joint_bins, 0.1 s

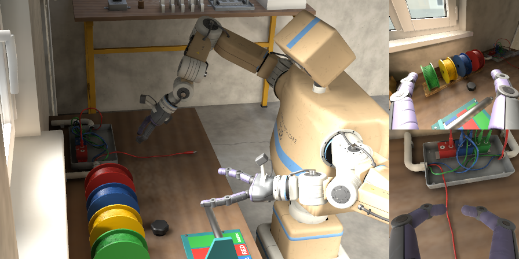R joints 120 28 -114 108 -73 -19 -89, 528 -252 74, 61 -13 -78, -22 -98 0, 23, tips 0 -20 130, 0 19 130. L joints 82 105 -61 144 -23 -6 -163, 409 310 248, 85 -48 -22, -49 -87 -1, 126, tips 0 75 146, 0 -74 147. Torso joints 398. Base. Camera 743 1488 1090, -20 -85 -49, -98 21 4

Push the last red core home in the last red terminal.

136 132 127 138 128 150 128 47 128 128 128 128 128 128 128 128 128 128 128 128 128 255 128 128 128 128 128 128 128 128 128 128
